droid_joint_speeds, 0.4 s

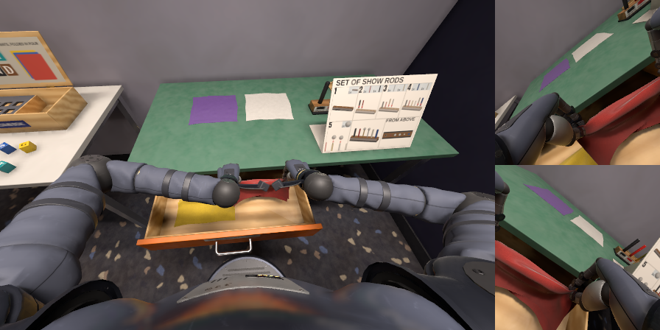R joints 45 56 -80 129 8 -71 82, 454 -176 821, 16 3 -99, 99 2 16, 0, tips 15 39 125, 24 51 126, 4 50 126, -13 47 121, -28 49 110. L joints 66 25 -103 120 14 -91 105, 449 24 821, 16 -3 -99, -99 -3 -16, 0, tips 15 -37 125, 20 -51 126, 4 -50 127, -12 -47 122, -28 -49 110. Torso joints 680. Base. Head -3 54. Camera 123 -4 1381, 58 -3 -81, -5 -100 0

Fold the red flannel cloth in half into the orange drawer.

[-0.03, 0.12, -0.05, 0.21, 0.22, -0.12, -0.01, 1.00, 0.000, 0.000, 0.000, 0.000, 0.000, 0.000, 0.000, 0.000, 0.000, 0.000, 0.000, 0.000, 0.000, 0.000, 0.000, -0.09, -0.03, 0.04, 0.17, 0.21, -0.14, 0.04, 1.00, 0.000, 0.000, 0.000, 0.000, 0.000, 0.000, 0.000, 0.000, 0.000, 0.000, 0.000, 0.000, 0.000, 0.000, 0.000, -0.001, 0.000, 0.000, 0.000, 0.00, 0.00]
